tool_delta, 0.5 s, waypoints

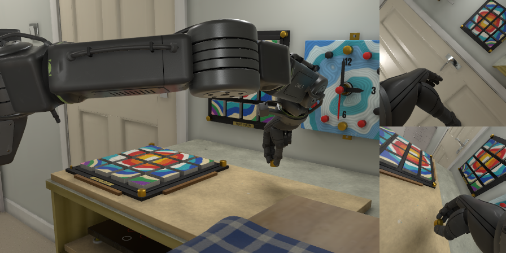R 185 261 864, 0 100 0, -20 0 98, 11, tips 13 26 104, 20 49 105, 5 51 105, -8 34 48, -18 34 44. L -403 214 1305, 48 71 52, -48 71 -52, 81, tips 13 10 103, 18 -89 104, 3 -90 105, -11 -90 102, -24 -88 86. Base. Camera 344, 0 21 98, 100 1 0

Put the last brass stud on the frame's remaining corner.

R634563494500500470489t501511497i498494498m500495498r500500500l500501499 L500500500 B500500500
